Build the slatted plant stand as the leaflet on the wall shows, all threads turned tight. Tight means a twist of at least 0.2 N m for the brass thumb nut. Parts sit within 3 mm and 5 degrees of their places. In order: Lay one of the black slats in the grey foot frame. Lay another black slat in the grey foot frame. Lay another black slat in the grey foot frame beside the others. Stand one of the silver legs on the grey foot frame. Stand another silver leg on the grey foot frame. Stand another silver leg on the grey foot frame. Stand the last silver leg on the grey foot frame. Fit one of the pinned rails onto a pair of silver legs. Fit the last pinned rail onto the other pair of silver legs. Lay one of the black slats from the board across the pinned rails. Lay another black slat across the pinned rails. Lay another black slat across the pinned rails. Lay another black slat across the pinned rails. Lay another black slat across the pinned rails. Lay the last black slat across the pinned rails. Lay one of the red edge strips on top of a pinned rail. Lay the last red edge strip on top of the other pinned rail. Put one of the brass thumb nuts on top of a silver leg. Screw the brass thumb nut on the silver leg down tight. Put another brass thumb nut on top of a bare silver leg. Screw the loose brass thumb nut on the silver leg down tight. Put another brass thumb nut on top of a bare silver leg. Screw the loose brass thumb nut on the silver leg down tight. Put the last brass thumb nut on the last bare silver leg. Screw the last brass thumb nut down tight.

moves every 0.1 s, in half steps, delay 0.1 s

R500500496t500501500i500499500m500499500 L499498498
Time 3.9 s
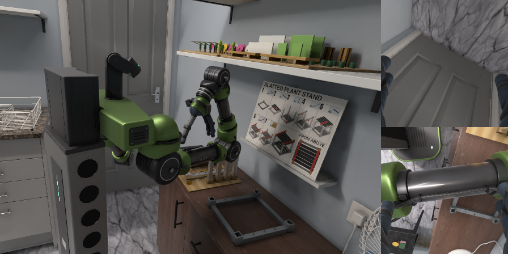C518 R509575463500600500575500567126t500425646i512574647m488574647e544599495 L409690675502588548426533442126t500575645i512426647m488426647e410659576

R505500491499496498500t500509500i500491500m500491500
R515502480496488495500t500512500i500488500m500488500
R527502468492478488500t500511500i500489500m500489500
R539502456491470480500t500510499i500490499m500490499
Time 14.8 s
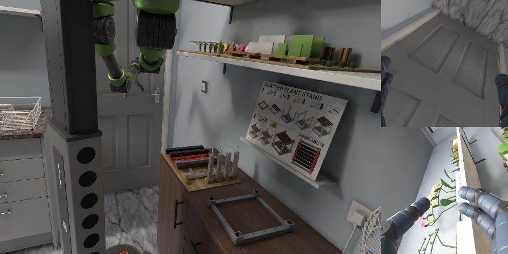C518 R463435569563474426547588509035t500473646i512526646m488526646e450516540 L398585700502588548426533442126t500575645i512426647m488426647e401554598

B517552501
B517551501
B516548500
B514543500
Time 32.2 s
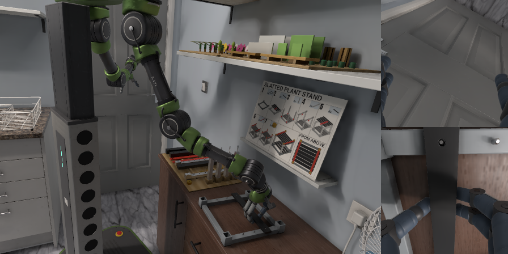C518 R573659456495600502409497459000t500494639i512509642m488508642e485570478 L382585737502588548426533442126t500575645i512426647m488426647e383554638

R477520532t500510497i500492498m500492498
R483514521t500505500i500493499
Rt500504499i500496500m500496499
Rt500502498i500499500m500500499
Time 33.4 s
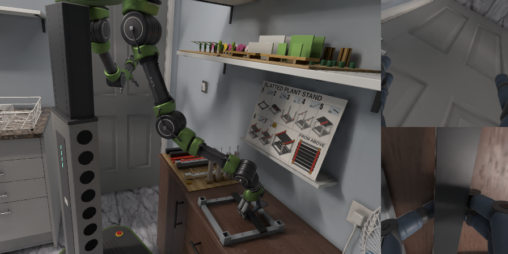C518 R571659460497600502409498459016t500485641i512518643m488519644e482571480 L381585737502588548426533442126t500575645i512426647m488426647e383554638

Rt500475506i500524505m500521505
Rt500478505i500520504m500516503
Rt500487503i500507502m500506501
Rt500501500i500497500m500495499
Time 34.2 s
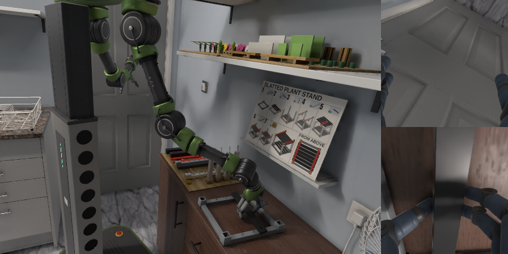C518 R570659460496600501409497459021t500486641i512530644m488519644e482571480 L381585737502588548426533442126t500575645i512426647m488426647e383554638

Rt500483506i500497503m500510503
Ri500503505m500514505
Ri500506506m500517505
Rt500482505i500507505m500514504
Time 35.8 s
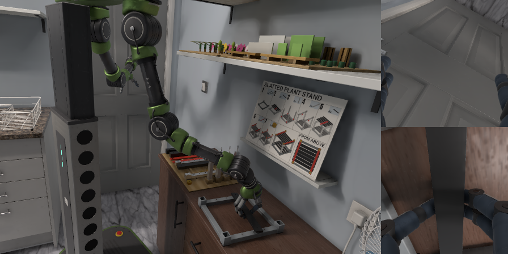C518 R569657460501600500402500478017t500485640i512517644m488522644e475574484 L381585737502588548426533442126t500575645i512426647m488426647e383554638

R507488468i500516503
R505488467t500492502i500506501
R506488469t500499500
R504488470t500502500
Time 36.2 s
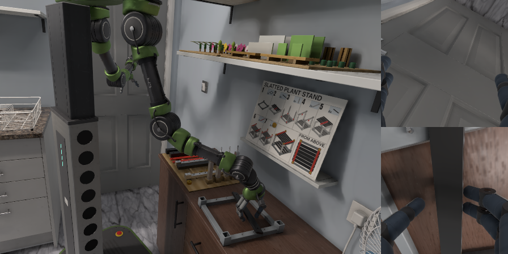C518 R570655455501600500402501478048t500466646i512532647m488530647e476574482 L381585737502588548426533442126t500575645i512426647m488426647e383554638

R506486469
R505488473
hold
hold
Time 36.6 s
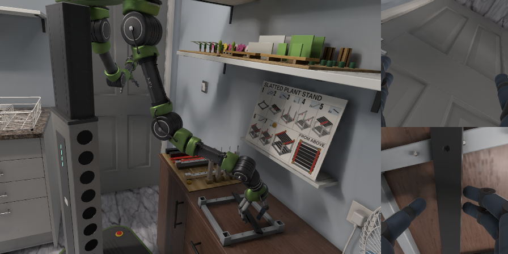C518 R571653450501600500402501478046t500468646i512531647m488530647e478573480 L381585737502588548426533442126t500575645i512426647m488426647e383554638

hold
hold
R499498498497502512500
R498498496496502524500
R500498496493504534500
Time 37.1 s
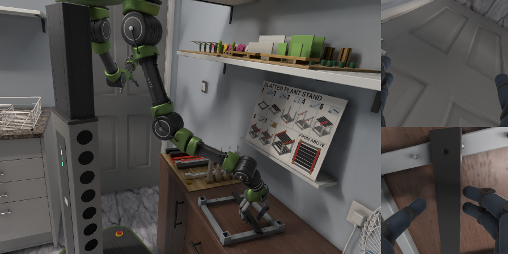C518 R571653450495600499402495479046t500468646i512531647m488530647e481571479 L381585737502588548426533442126t500575645i512426647m488426647e383554638

R500498496492504536500
R500496496492504536500
R500496496493504532500
R499496498495504522500
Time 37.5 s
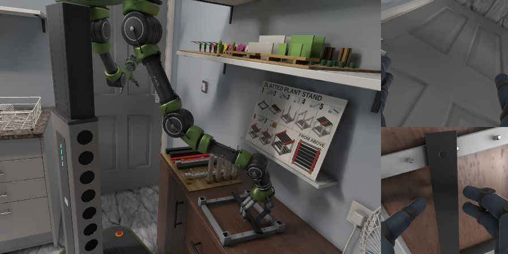C518 R571653449476597496405476481046t500468646i512531647m488530647e489568477 L381585737502588548426533442126t500575645i512426647m488426647e383554638

hold
R497498499
hold
hold
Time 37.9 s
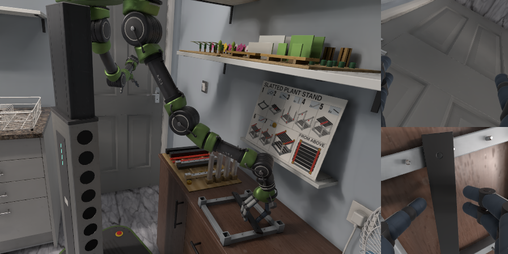C518 R570653449469595494407468483046t500468646i512531647m488530647e495564476 L381585737502588548426533442126t500575645i512426647m488426647e383554638

Rt500506500i500495500m500494500
hold
Rt500506500i500495500
Rt500506500i500495500m500494500
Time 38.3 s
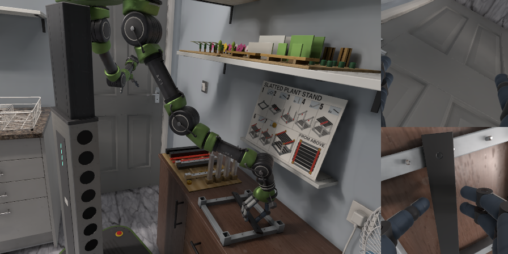C518 R571653449469595494407469483037t500473646i512528647m488526647e495564476 L381585737502588548426533442126t500575645i512426647m488426647e383554638

Rt500506500i500495500m500494500
Rt500506500i500495500m500494500
Rt500501500i500495500m500499500
Ri500495500
Rt500506498i500498499m500495498
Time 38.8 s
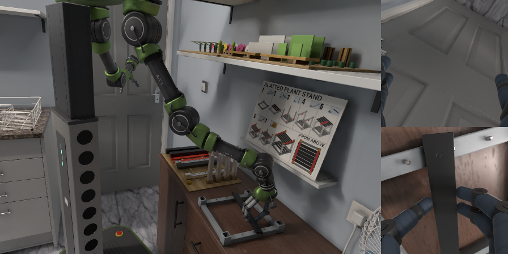C518 R571653449469595494407469483028t500477646i512521647m488522647e495564476 L381585737502588548426533442126t500575645i512426647m488426647e383554638

Rt500512496i500495498m500491497
Rt500517494i500491497m500488496
Rt500516494i500489496m500487496
hold
hold
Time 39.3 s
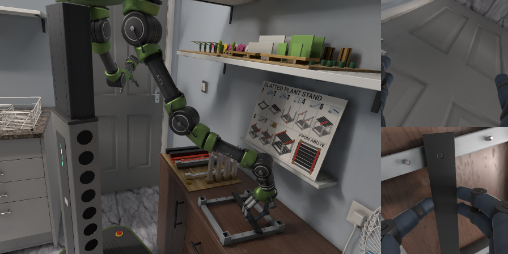C518 R571653449469595494407469483025t500480645i512522646m488521647e495564476 L381585737502588548426533442126t500575645i512426647m488426647e383554638

R497490499506494489500
R497480499510488478500
R502476499512484468500
R510478502513484466500
R520484506513484466500
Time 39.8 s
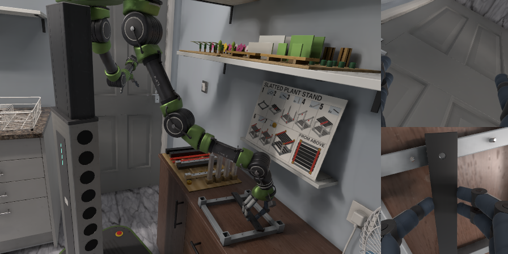C518 R571651449479598497405479477025t500480645i512522646m488521647e489568477 L381585737502588548426533442126t500575645i512426647m488426647e383554638

R526488508513486470500
R520494506509490481500
hold
R502498499503498497500
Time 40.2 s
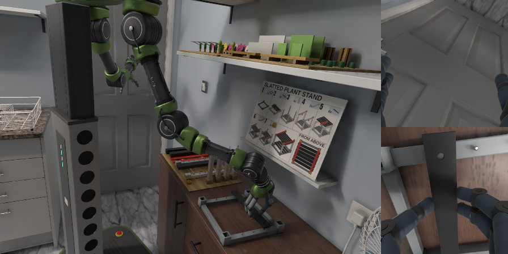C518 R575649451497600502405498468025t500480645i512522646m488521647e484570477 L381585737502588548426533442126t500575645i512426647m488426647e383554638

R499498498
hold
hold
R502506499501498506500
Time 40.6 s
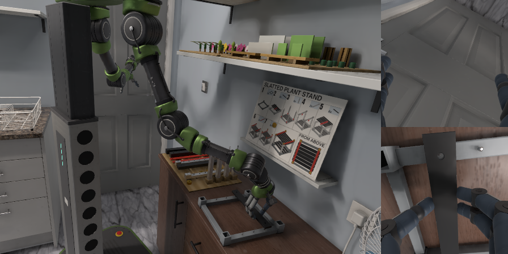C518 R576649451498600503405499467025t500480645i512522646m488521647e484570477 L381585737502588548426533442126t500575645i512426647m488426647e383554638

R504512498501496513500
R504512498501496513500
R501508497501498508500
R499506498
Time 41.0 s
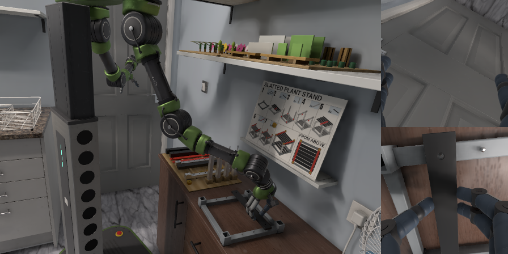C518 R576650450493600504406495466025t500480645i512522646m488521647e488568476 L381585737502588548426533442126t500575645i512426647m488426647e383554638

R497510499
R497514499
R497516499
hold
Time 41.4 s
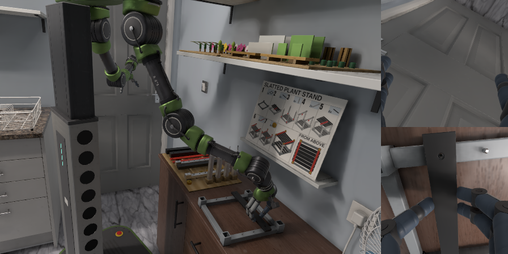C518 R576652450492600504406494466025t500480645i512522646m488521647e490567475 L381585737502588548426533442126t500575645i512426647m488426647e383554638

hold
hold
hold
R499498494500494500500t500517494i500487496m500484495
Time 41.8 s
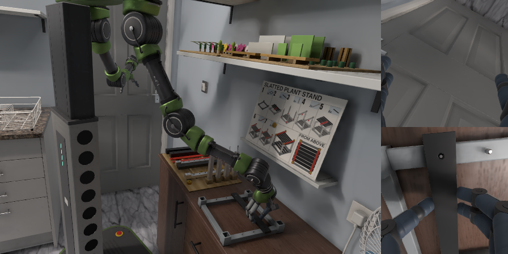C518 R576654450492600504406494466025t500480645i512522646m488521647e490567475 L381585737502588548426533442126t500575645i512426647m488426647e383554638

R501498488500490500500t500522490i500482494m500480492
R503498488500490500500t500523490
Rm500480492
hold
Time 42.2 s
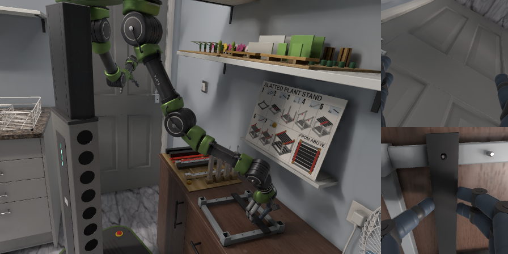C518 R576654450491600504408493462024t500480645i512522646m488521647e491566474 L381585737502588548426533442126t500575645i512426647m488426647e383554638

Ri500481493
hold
hold
Rt500520492i500484495m500483494
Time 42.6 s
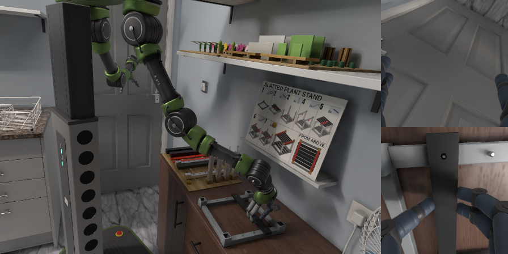C518 R576654449491600504408493462024t500480645i512522646m488521647e492566473 L381585737502588548426533442126t500575645i512426647m488426647e383554638

Rt500508497i500493498m500493498
Rt500499500i500501500m500501500
Rt500498500i500502500m500502500
Rt500497500i500503500m500503500
Rt500497500i500503500m500503500
hold
Rt500498500i500501500
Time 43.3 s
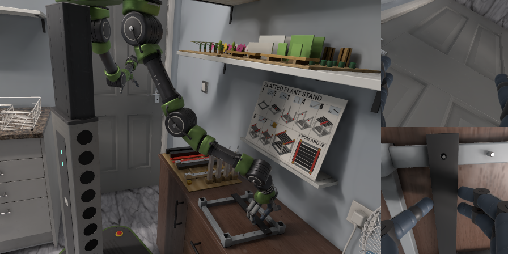C518 R577654449492600504408494461032t500476645i512526646m488524647e492565473 L381585737502588548426533442126t500575645i512426647m488426647e383554638

Rt500498500i500499500
Ri500499500
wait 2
R497486499
R497472503t500499500i500501500
R494460520500494500500
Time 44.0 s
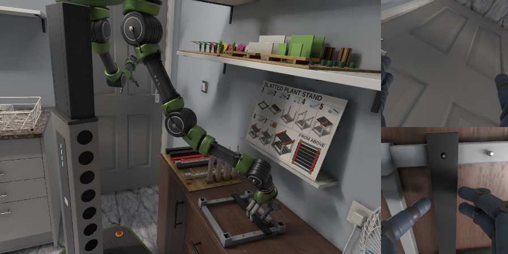C518 R577653449491600504408494461035t500474645i512525646m488525647e492566473 L381585737502588548426533442126t500575645i512426647m488426647e383554638

R490454542500486500500
R484446571499476498500
R480436591499470498500
R476428606501468497500
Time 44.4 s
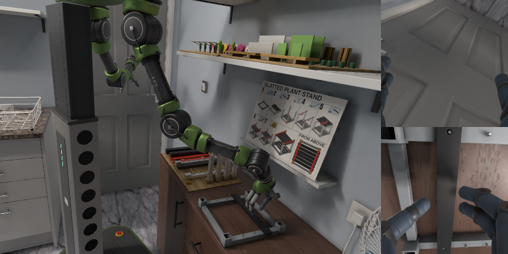C518 R575644457492600502412494453036t500473645i512526646m488525647e487569477 L381585737502588548426533442126t500575645i512426647m488426647e383554638

R473426609502466499500
R471424610502466499500
R470426608502466499500
R469424606502466499500
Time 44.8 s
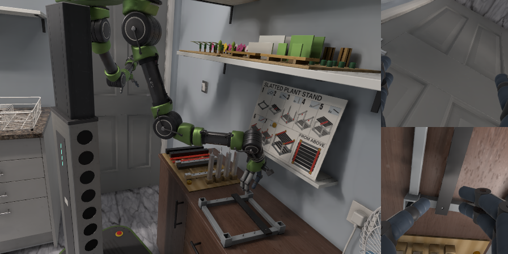C518 R571632476493600501423495436036t500473645i512526646m488525647e479573485 L381585737502588548426533442126t500575645i512426647m488426647e383554638

R468426607502466499500
R467424605502468499500
R462426605502468499500
R460426604502468499500
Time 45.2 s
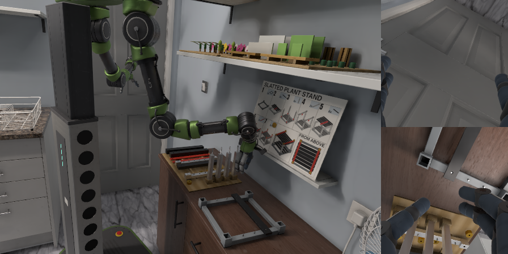C518 R566619494494600499437496422036t500473645i512526646m488525647e473575490 L381585737502588548426533442126t500575645i512426647m488426647e383554638

R456430606502468499500
R454434607502468499500
R453442609502468499500
R451458615502468499500
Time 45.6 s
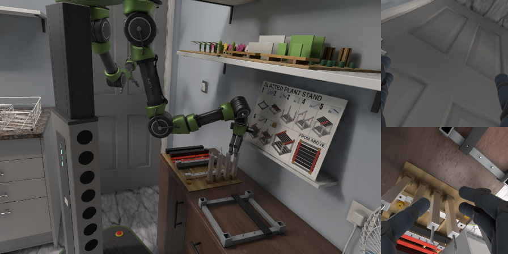C518 R557606515496600498455497411036t500473645i512526646m488525647e470576495 L381585737502588548426533442126t500575645i512426647m488426647e383554638

R450476617502466499500
R452498621502466499500
R454518620502466499500
R455538617502466499500
